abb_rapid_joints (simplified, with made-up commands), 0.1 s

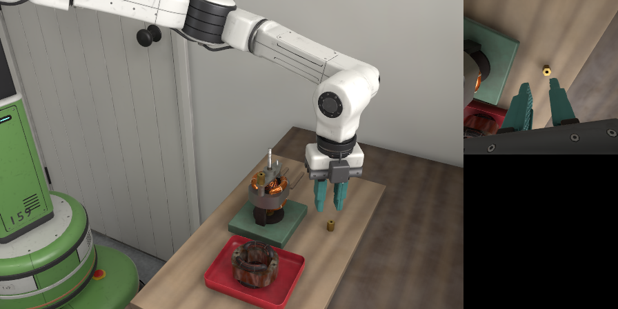R joints -58 72 90 54 -75 -80 45, 869 264 94, -1 0 -100, 68 73 -1, 26. Torso joints 527. Camera 1235 -386 677, -58 61 -54, 74 68 -3
MoveAbsJ [-58.1,71.7,90.4,54.1,-75.4,-79.5,45.2], v10, fine, tool0;
g_MoveTo 26.3;
Set_torso [526.6];

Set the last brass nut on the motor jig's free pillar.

MoveAbsJ [-57.0,69.9,89.5,49.9,-73.8,-77.5,31.6], v200, fine, tool0;
g_MoveTo 27.7;
Set_torso [528.2];
